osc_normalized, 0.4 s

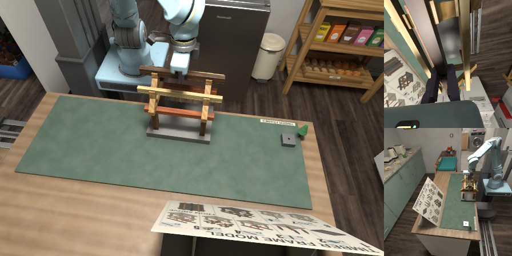R 326 -349 243, 0 -1 -100, 2 100 -1, 15. Camera 396 -907 727, -3 60 -80, 99 11 4

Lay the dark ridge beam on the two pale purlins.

[-0.002, 0.007, 0.009, 0.000, 0.000, 0.000, 0.23]
